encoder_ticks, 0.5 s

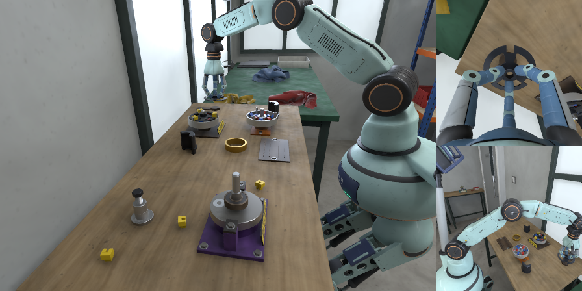R joints 40 41 58 8 72 -131, 477 -399 70, 1 0 -100, 2 100 0, 21, tips 0 -18 146, 17 10 146, -16 9 146. Torso joints 181. Base. Camera 432 759 388, 3 -90 -44, -100 -2 -3
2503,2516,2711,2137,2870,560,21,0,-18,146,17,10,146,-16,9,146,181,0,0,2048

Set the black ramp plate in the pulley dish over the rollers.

2481,2298,3004,2138,2794,739,6,0,-6,141,2,0,137,-2,1,139,181,0,0,2048
